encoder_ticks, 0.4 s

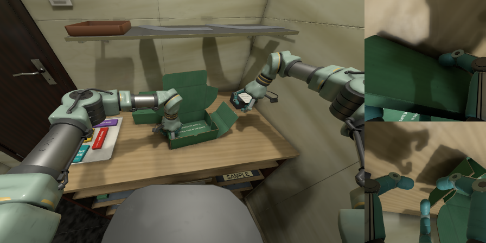R joints 103 38 -109 55 -89 96 57, 629 -311 127, 6 28 -96, -30 92 25, 40, tips 0 -29 133, 24 14 132, -24 14 132. L joints 90 16 -102 84 -121 97 112, 536 59 3, 3 6 -100, 31 95 7, 48, tips 0 32 135, 27 -16 132, -27 -16 132. Torso joints 257. Base. Head 0 43. Camera 103 -1 518, 73 0 -68, 0 -100 0
3220,2482,808,2678,1030,3136,2702,40,0,-29,133,24,14,132,-24,14,132,3072,2228,888,3006,672,3146,3317,48,0,32,135,27,-16,132,-27,-16,132,257,0,0,2048,2049,2538

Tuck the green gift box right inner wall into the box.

3143,2398,808,2565,1069,3190,2656,41,0,-29,132,25,14,132,-25,14,132,3055,2217,874,2994,659,3137,3324,69,0,31,135,39,-30,140,-42,-19,138,256,0,0,2048,2048,2538
